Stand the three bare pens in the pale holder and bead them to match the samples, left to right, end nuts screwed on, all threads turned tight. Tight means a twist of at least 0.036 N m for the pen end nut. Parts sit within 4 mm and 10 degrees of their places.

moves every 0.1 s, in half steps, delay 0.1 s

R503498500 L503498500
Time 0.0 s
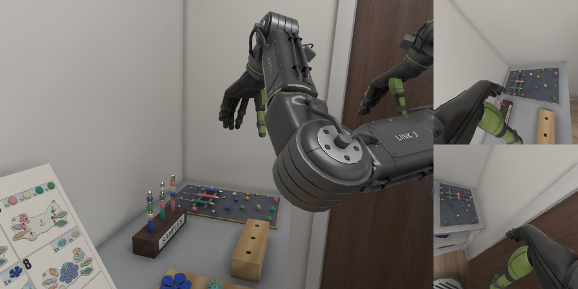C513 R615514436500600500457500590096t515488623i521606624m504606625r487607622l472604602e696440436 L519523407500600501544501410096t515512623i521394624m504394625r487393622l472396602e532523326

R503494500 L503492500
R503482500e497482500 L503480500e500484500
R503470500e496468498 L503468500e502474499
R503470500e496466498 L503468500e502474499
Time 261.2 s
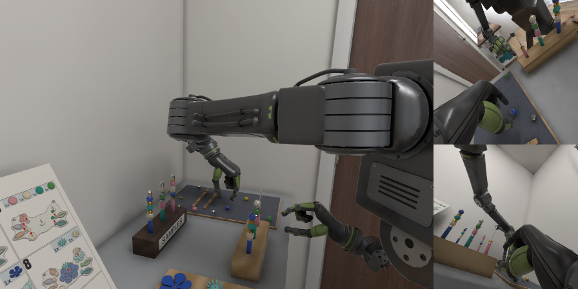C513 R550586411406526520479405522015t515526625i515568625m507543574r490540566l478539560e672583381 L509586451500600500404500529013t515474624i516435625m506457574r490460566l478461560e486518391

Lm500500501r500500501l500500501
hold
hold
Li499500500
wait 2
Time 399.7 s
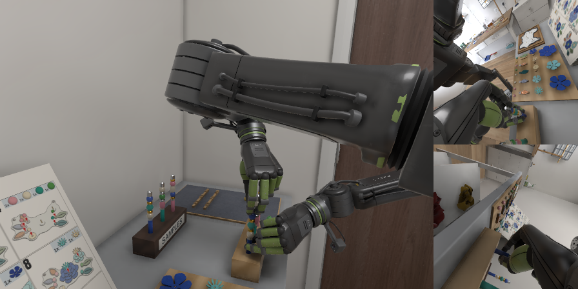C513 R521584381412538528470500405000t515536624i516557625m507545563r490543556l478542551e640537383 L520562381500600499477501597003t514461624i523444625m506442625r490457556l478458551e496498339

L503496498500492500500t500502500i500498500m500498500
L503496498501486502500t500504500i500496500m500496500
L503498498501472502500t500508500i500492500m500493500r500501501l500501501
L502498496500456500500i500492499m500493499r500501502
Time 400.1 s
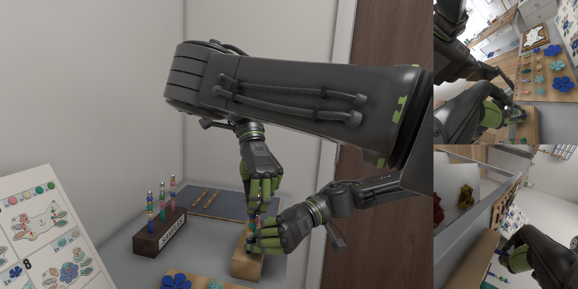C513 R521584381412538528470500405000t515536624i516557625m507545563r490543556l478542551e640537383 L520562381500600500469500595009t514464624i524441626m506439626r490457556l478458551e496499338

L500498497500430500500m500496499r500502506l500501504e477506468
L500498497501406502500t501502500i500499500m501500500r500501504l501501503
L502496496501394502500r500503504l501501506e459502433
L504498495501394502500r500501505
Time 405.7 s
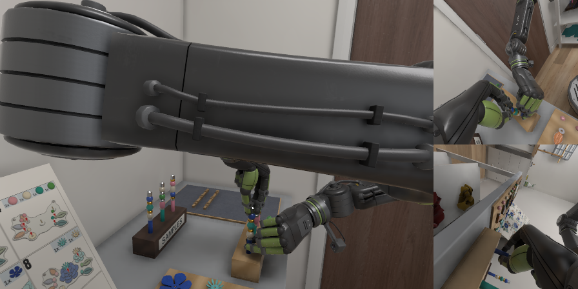C513 R521584381412537528470500405000t516537624i516557625m507545563r490543556l478542551e640537383 L519562380499600500429499430003t515463624i524445626m506444625r490457556l478458551e478501294

L503498500498592497500
L503498500499604498500
L504498502499608498500
L506498501498608497500e535496600
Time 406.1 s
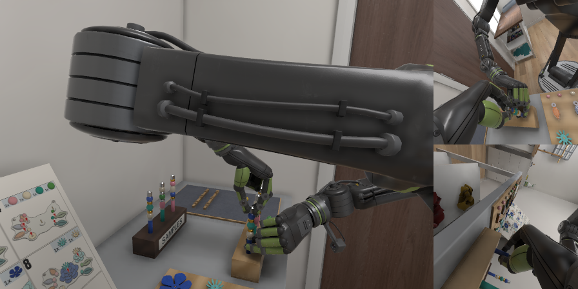C513 R521584381412538528470500405000t516536624i516557625m507545563r490543556l478542551e640537383 L519562380499600500400499495003t515462624i524445626m506444625r490457556l478458551e480501309

L504498499496608498500
L504498499497608500500
L506498501498608501500e547498579
L504496499498606501500
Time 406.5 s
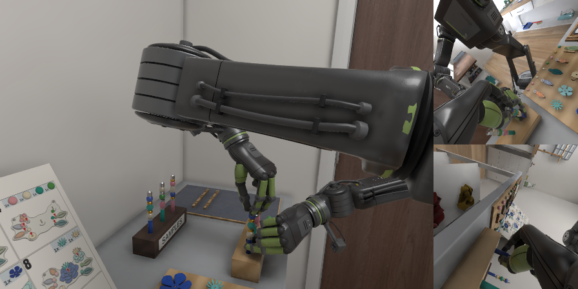C513 R521584381412537528470500405000t516537624i516557625m507545563r490543556l478542551e640537383 L519562381501600500428500569003t515462624i524445626m506444625r490457556l478458551e489501328

L504496499497586500500e536496550
L504496499497560500500
L502496499500530503500t500492497i499505498
L503498498500510503500t499494498i499504499m500503499
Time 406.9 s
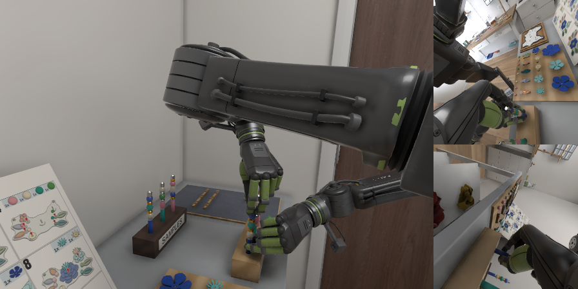C513 R521584381412537528470500405000t516537624i516557625m507545563r490543556l478542551e640537383 L520562381501600500476501597003t515462624i524445626m506444625r490457556l478458551e496500338

Rt501515495
hold
Lt500495499i499504499m500503499
L502498499500498500500t500498499i500501499m500501499
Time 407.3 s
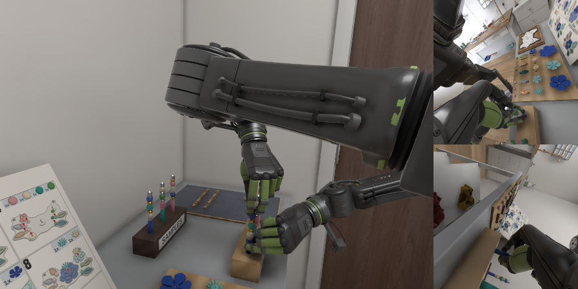C513 R521584381412537528470500405000t515536624i516557625m507545563r490543556l478542551e640537383 L520562381500600499478501597003t514462624i524445626m506443626r490457556l478458551e496500339

L502498499500496500500t500501500i500499500m500499500
L503498498500492500500t500503500i500497500m500497500
L503496498501486502500t500505500i500495500m500495500
L503496498501474502500t500507500i501489500m500492500r500501502l500500502
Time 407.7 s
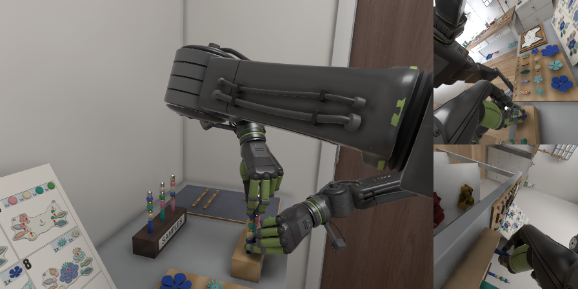C513 R521584381412538528470500405000t515536624i516557625m507545563r490543556l478542551e640537383 L520562381500600499473501596008t514465624i524443626m506441626r490457556l478458551e496500339

L503498498500458500500i500490499m500493499r500502506l501502505e489500485
L500498497502432499500i499495499m500496499r500501504l500502503
L499498496501408502500i499500500m500500499r500501503l501502505
L501498494501396502500i499502500m500502500r500502504l500500503e459504433
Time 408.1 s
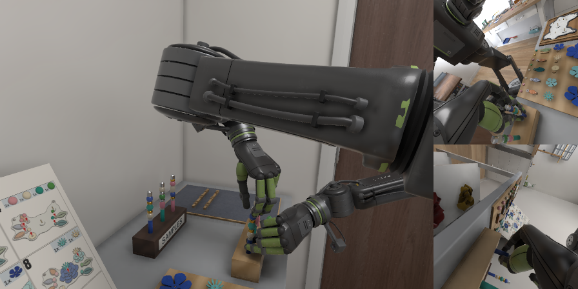C513 R521584380411538527470500405000t515537624i516557625m507545563r490543556l478542551e640537383 L520562381500600500437500577022t514471624i524433625m506434625r490459561l478460555e493500334

L504498495501394502500i500502500
L504496495501394502500r500501503l500500502
L505496496503392500500r500500502e465502407
L503496498503392500500
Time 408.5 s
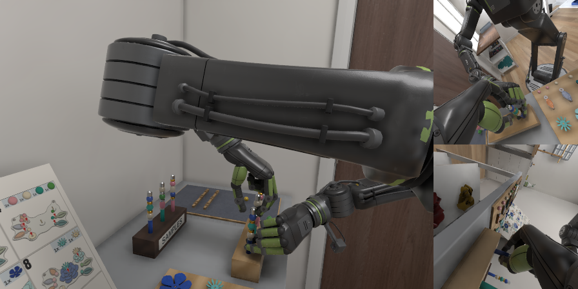C513 R521584380412538528470500405000t515537624i516557625m507545563r490543556l478542551e640537383 L519562380499600499400499508020t514471624i524435625m506436625r490461564l478460558e483501318

L503496498503394500500r500499501
L505498496501404502500l500501501
L505498496501414502500e493496443
L503496498501420502500
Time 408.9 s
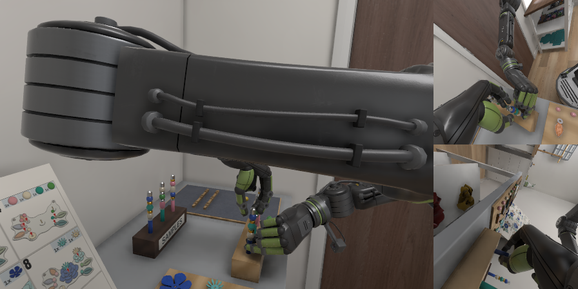C513 R521584380412538528470500405000t515537624i516557625m507545563r490543556l478542551e640537383 L519563380500600499422499437020t514471624i524435625m506436625r490460566l478461559e478502299

L505496496501424502500
L505498496501428502500
L506496498501428502500e498516494
L504496499501424502500
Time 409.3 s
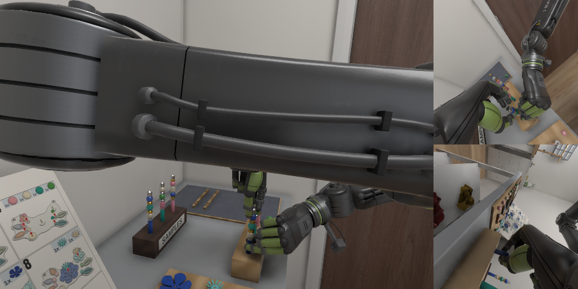C513 R521584380411538528470500405000t515537624i516557625m507545563r490543556l478542551e640537383 L520562380500600499468499405020t514471624i524435625m506436625r490460566l478461560e478502291

L503498500501420502500
L504496502504416502500
L504496502501408502500
L506496501501402502500
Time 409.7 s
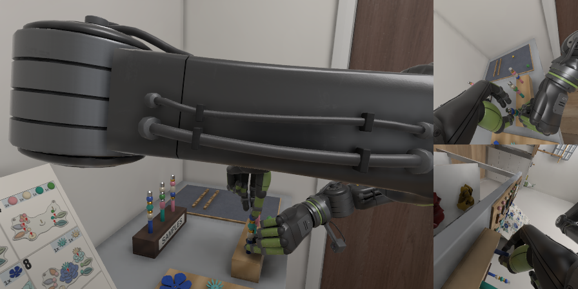C513 R521584380411538528470500405000t515537624i516557625m507545563r490543556l478542551e640537383 L520562380500600499528499404020t514471624i524435625m506436625r490460566l478461560e478503296

L506496501501396502500
L503496500500394503500
L503498500500392503500e546486608
L504498499498392501500e553470597
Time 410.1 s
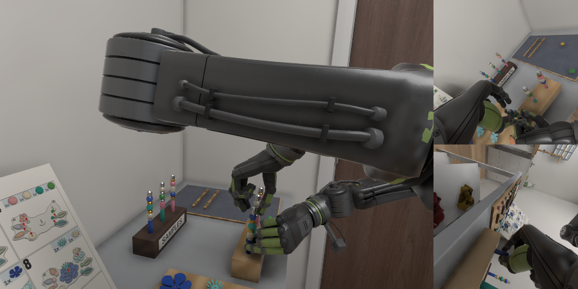C513 R521584380411538528470500405000t515537624i516557625m507545563r490543556l478542551e640537383 L520562380501600500588499452020t514471624i524435625m506436625r490460566l478461560e483500318

L503496498497392502500e554454582
L502496499497402502500e555450566
L502496499500424503500e540464542
L503496498498452501500
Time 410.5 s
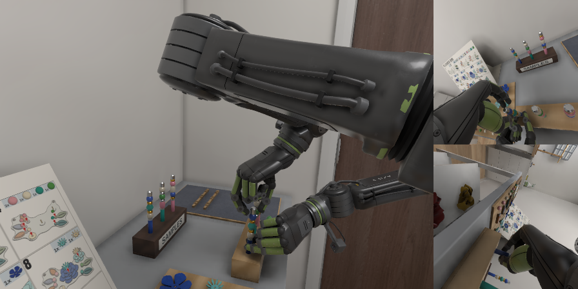C513 R521584380411537528470500405000t515537624i516557625m507545563r490543556l478542551e640537383 L520563381500600500597500525020t514471624i524435625m506436625r490460566l478461560e495492335

L502496496500478500500e510494510
L502498499500494500500
hold
hold
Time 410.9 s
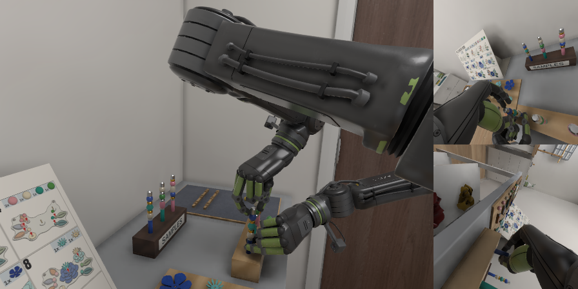C513 R521584380412538528470500405000t515537624i516557625m507545563r490543556l478542551e640537383 L520562381500600500592500540020t514471624i524435625m506436625r490460566l478461560e498490338

L505496494t501496500i500505500m500504500
L507496490
Lt500496500i500505500m500504500
Lt500496500i500505500m500504500
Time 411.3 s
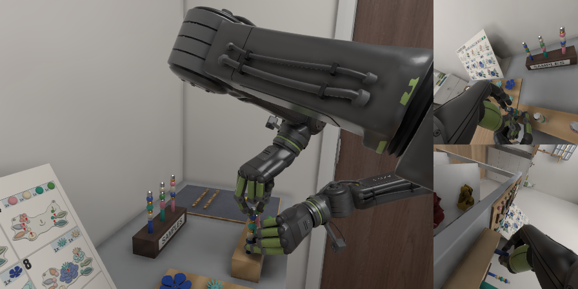C513 R521584380411538528470500405000t515537624i516557625m507545563r490543556l478542551e640537383 L521562380500600500592500539013t515468624i524440625m506439625r490460566l478461560e498490338

Li500505500m500504500
Lt500496500i500505500m500505500
Lt500496500i500506500m500499500
L503496498500504500500t500499500m500501500
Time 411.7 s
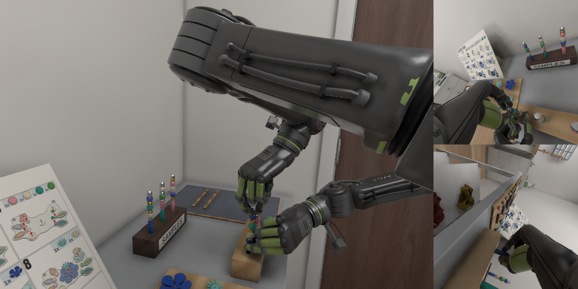C513 R521584381412538528470500405000t515537624i516557625m507545563r490543556l478542551e640537383 L521562380500600500592500539006t515465624i524444626m506443626r490460566l478461560e498490338

L503496498500524500500t500496499i499502499m500503499l501499499
L503498500500548500500t501493497i498503498m500506497r500500497l501499498
L500498500500576500500i498502498l501499497e477490465
L500498500499596498500m500504498r500500497
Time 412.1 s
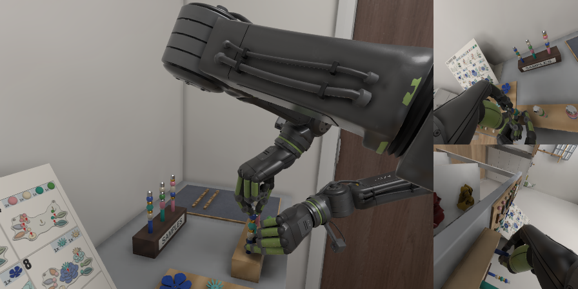C513 R521584381411537528470500405000t515537624i516557625m507545563r490543556l478542551e640537383 L521562380500600499599500514004t515463624i524446625m506443625r490460564l479460558e496489336

L502496499499604498500t500492498i499503499r500500497l500500498
L503496498502606499500t500491497i499504498r500500497l500500498
L500498497502608499500t500490497i499505498m499504498r500500497l500500498
L500498497500608500500r500500497l501499498
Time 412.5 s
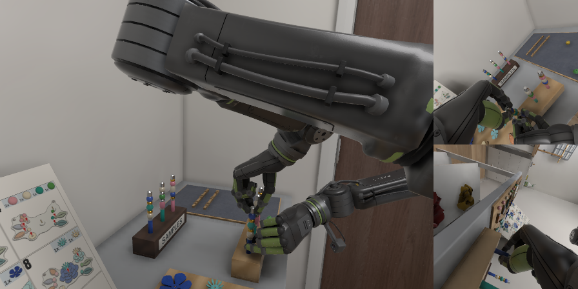C513 R521584381412537528470500405000t515537624i516557625m507545563r490543556l478542551e640537383 L521562380501600499580499439004t516463624i523446625m507444625r490460561l479460555e487490321

L500496497500602500500l500499498
L500496497499596498500m500504499r500499497l500499498
L502498499499588498500
L500498500500578497500l500499498
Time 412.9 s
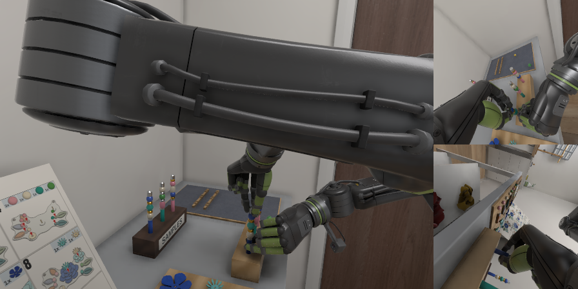C513 R521584380412538528470500405000t515537624i516557625m507545563r490543556l478542551e640537383 L520562380499600499516499401003t516463624i523446625m506444624r490459558l479459553e479498298

L500498500500572497500t499491497r499499499
L500498500499570498500
L502498499499570498500
L502498499499570496500r500498499e499510513
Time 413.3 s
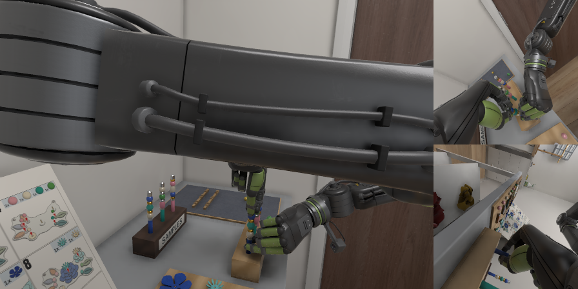C513 R521584381412538528470500405000t515537624i516557625m507545563r490543556l478542551e640537383 L520562380499600499462499408003t515463624i523446625m506444625r490458556l478458551e478501292

L502498499499574496500
L502498499499578498500
L503498500499584498500
L503498500499594498500
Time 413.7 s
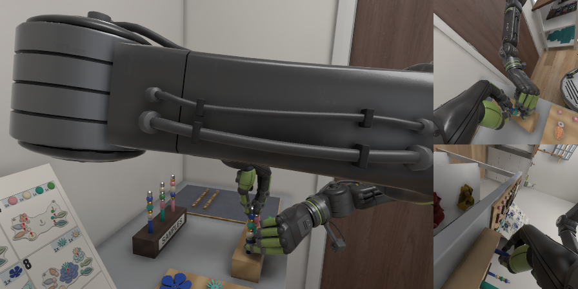C513 R521584381412538528470500405000t515537624i516557625m507545563r490543556l478542551e640537383 L519562380499600499418499443003t515463624i523446625m506444625r490457556l478458551e478502297

L503496500499604498500e520494589
L504496502499608498500
L506496501499608498500e537494602
L504496499499608498500
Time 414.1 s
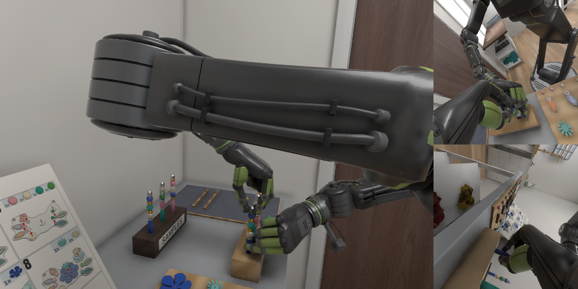C513 R521584381412537528470500405000t515537624i516557625m507545563r490543556l478542551e640537383 L519562381500600500400500507003t515463624i523446625m506444625r490457556l478458551e482501314

L503496500497610500500
L504496499498610501500e547496579
L504496499498604501500
L504496499498582501500
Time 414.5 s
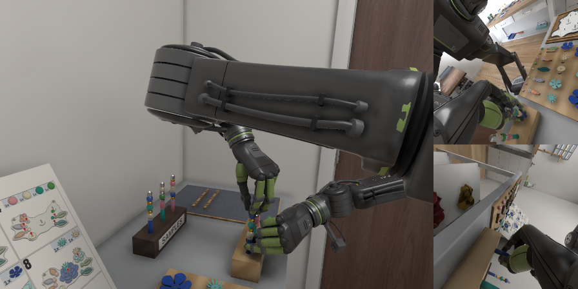C513 R521584381412538528470500405000t515537624i516557625m507545563r490543556l478542551e640537383 L520562381501600500437500577003t515463624i523446625m506444625r490457556l478458551e491501332

L503496498498556501500e523492528
L502496499498530501500
L502496499
hold
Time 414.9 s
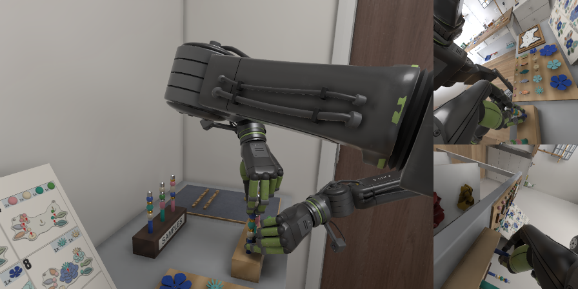C513 R521584381412537528470500405000t515536624i516557625m507545563r490543556l478542551e640537383 L520562381501600499478501597003t515463624i523446625m506444625r490457556l478458551e496499339

hold
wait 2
L503496498501498502500t499496499i500502500m500502499
L503496498501496502500t501500500i500501500m500501500
L502496499500492500500t500502500i500498500m500498500
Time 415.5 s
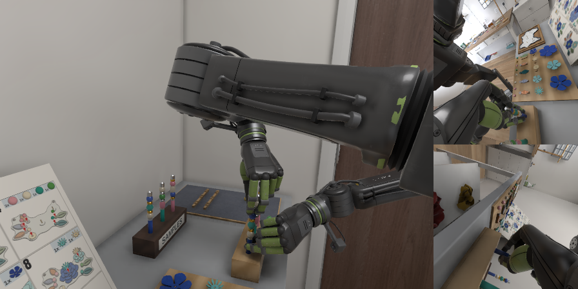C513 R521584381412537528470500405000t515537624i516557625m507545563r490543556l478542551e640537383 L520562381500600499477501597003t515463624i523445625m506443625r490457556l478458551e496499339

L502496499500486500500t500504500i500496500m500496500
L503498498500472500500t500507500i500491500m500493500r500501502l500501501
L503498498501456502500t500505500i500491499m500493499r500504504l500500503
L502498496501430502500i500492499m500494499r500501505l500501503
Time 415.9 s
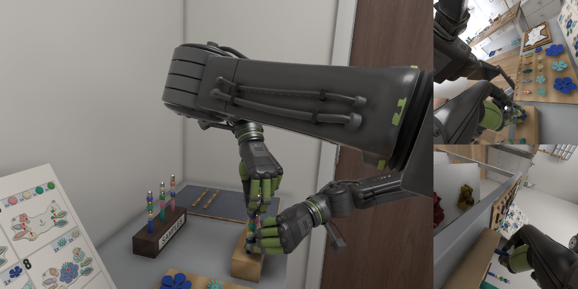C513 R521584381411537528470500405000t515537624i516557625m507545563r490543556l478542551e640537383 L520562381500600499469501595010t515466624i524442626m506440626r490457556l478458551e495500337

L501498494501406502500t500501500i500498500m500499500r500501503l501502506e465504449
L501498494500396500500r500499505
L502498496501394502500l500500503e459504423
L502498496501392502500i500501500l500500502
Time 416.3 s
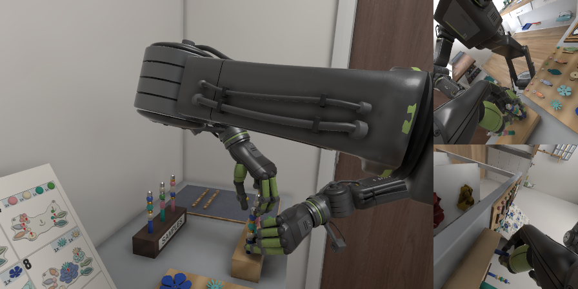C513 R521584380411538528470500405000t515537624i516557625m507545563r490543556l478542551e640537383 L519562381500600499416500554020t515470624i524435625m506435625r490459561l479461557e488501327

L505498496503392500500r500500502e466500409
L505498496503392500500
Rt503515495 L504496495501394502500r500501501
L504496495501404502500r500501501
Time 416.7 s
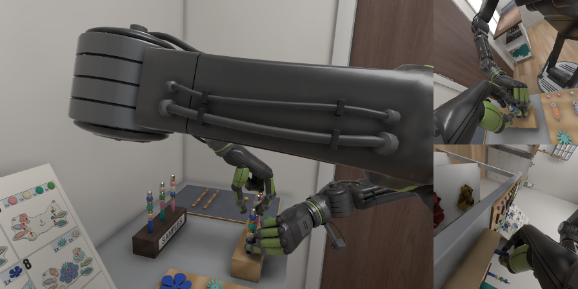C513 R521584380411538528470500405000t515537624i516557625m507545563r490543556l478542551e640537383 L519562380499600499403499476020t515470624i524435625m506435625r490459565l478461559e480501307

L503498498503416500500
L504498499501422502500e496498456
L506496498501424502500
L506496498501428502500
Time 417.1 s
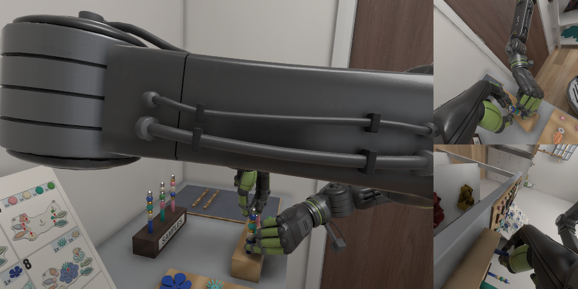C513 R521584380411538528470500405000t515537624i516557625m507545563r490543556l478542551e640537383 L519562380500600499439499421020t515470624i524435625m506435625r490460566l478461559e478502294

L505498496501428502500e499512496
L504498499501424502500
L503498500503422500500e502510526
L504496502503418500500
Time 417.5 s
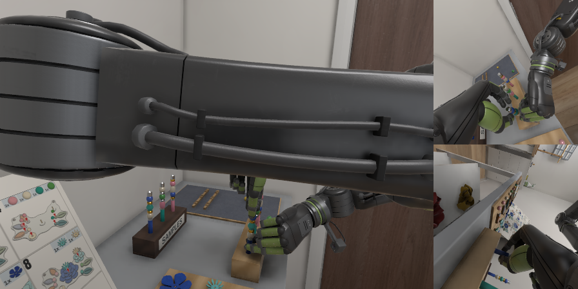C513 R521584380411537528470500405000t515537624i516557625m507545563r490543556l478542551e640537383 L520563380500600499490499401020t515470624i524435625m506435625r490460566l478461559e478503292

L504496499501410502500
L506494501501402502500e518476593
L504496502501398502500
L503496500500394503500
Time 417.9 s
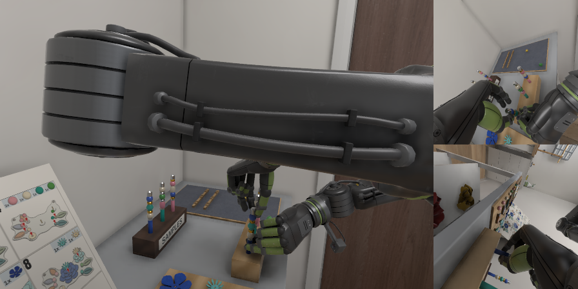C513 R521584380411537528470500405000t515537624i516557625m507545563r490543556l478542551e640537383 L520562380501600500554499416020t515470624i524435625m506435625r490460566l478461559e480502306

L503498500498392501500
L503498500497392502500e552474598
L503498498497392502500e561444587
L502494499500402503500e554444565
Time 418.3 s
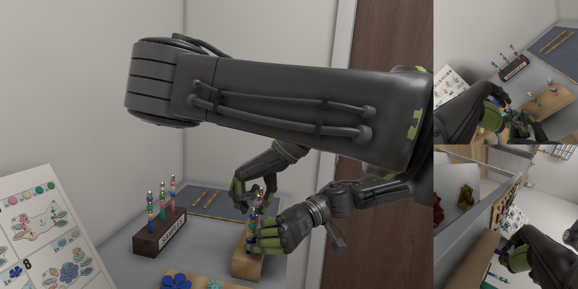C513 R521584380412538528470500405000t515537624i516557625m507545563r490543556l478542551e640537383 L520563380501600500598499480020t515470624i524435625m506435625r490460566l478461559e489498328

L502494499500426503500e537470540
L500496497498452501500e526482526
L502498496498478501500
L503496498500494500500
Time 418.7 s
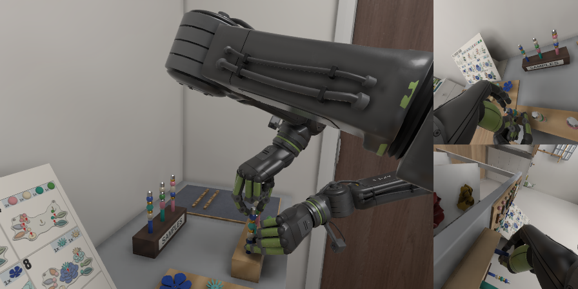C513 R521584380411537528470500405000t515537624i516557625m507545563r490543556l478542551e640537383 L520562381500600500594500533020t515470624i524435625m506435625r490460566l478461559e497490337

hold
hold
L506498495t500497500i500505500m500505500
L509498491
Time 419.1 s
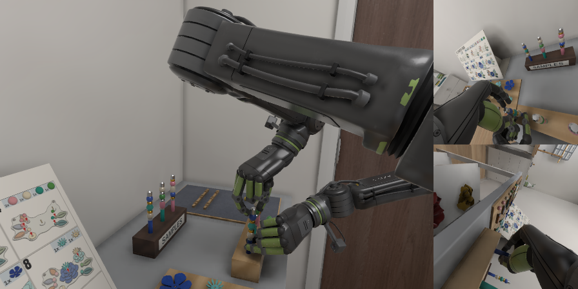C513 R521584380412538528470500405000t515537624i516557625m507545563r490543556l478542551e640537383 L520562380500600500592500539020t515470624i524435625m506435625r490460566l478461559e498490338

Lt500497500i500505500m500505500
Lt500497500i500505500m500505500
Lt500497500i500505500m500505500
Li500505500m500505500
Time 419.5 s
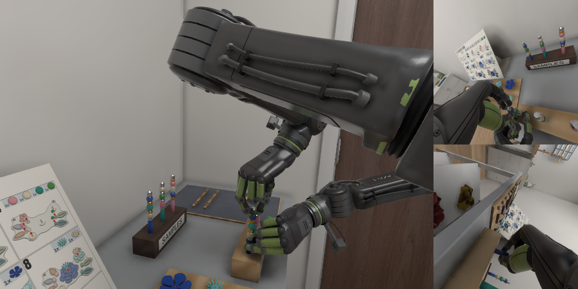C513 R521584380412538528470500405000t515537624i516557625m507545563r490543556l478542551e640537383 L521562380500600500592500539011t515467624i524441625m506441626r490460566l478461559e498490338

Lt500497501i500501500m500500499
L503498498500504500500t500497500
L503498498500524500500t500498499i499503499m500503499
L502496499500548500500t500495497i499506498m500506498r500500498l501500499
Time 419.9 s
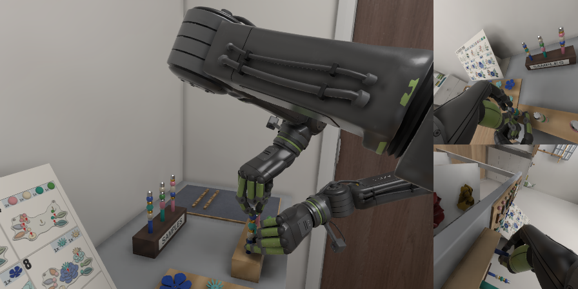C513 R521584381412538528470500405000t515537624i516557625m507545563r490543556l478542551e640537383 L521562380500600500593500538006t515464625i524443626m506443625r490460566l478461559e498490338

L500496500500574500500t501491496i498508497m500508497r500500497l501500497
L500498500499596498500i499506498m500506498e466492446
L500496500499606498500t501490497m500504498r500500497
L502496499500608500500t500490497m500503499r500500497l500500498
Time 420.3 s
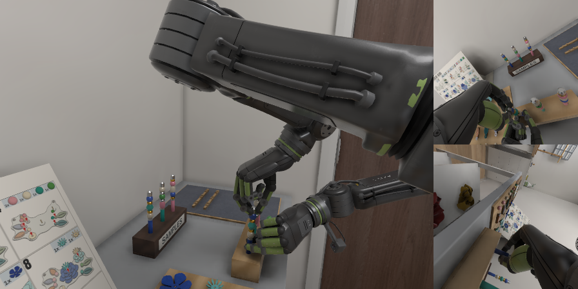C513 R521584381411537528470500405000t515537624i516557625m507545563r490543556l478542551e640537383 L521563380500600499600500495003t516464624i524446625m506446625r490460564l479461557e492488330

L502498499502608499500l500500498e444540392
L502498499499606498500r500500497l500499498
L500498497499598498500
L500498497500592497500r500499497l500499498
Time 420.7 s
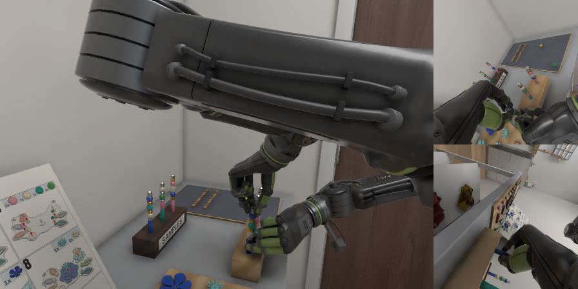C513 R521584381412538528470500405000t516537624i516557625m507545563r490543556l478542551e640537383 L520563380500600499557499418003t516464624i524446625m506446625r490460560l479460554e481494308

L499498498500586497500
L499498498499578498500
L502498499499572498500r499499498l500499498
L502498499500570497500
